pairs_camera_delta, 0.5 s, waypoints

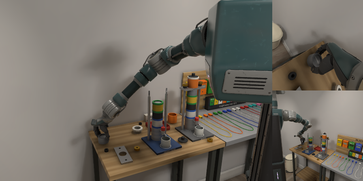R -178 249 1116, 13 90 41, -76 -18 63, 53, tips 15 11 125, 23 79 126, 6 79 125, -10 40 66, -21 39 59. Base. Camera 595, -1 -96 -29

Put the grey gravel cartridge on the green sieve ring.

position x=+0 y=-7 z=-3 rotation rx=+0.1 ry=-0.5 rz=-0.1 grip=-19 thumb thumb_x=+2 thumb_y=+32 thumb_z=-7 index index_x=-1 index_y=-18 index_z=-3 middle middle_x=-1 middle_y=-18 middle_z=-4 ring ring_x=+0 ring_y=+0 ring_z=-5 little little_x=+1 little_y=+0 little_z=-3 | base forward=+0 left=+0 turn_left=+0.0
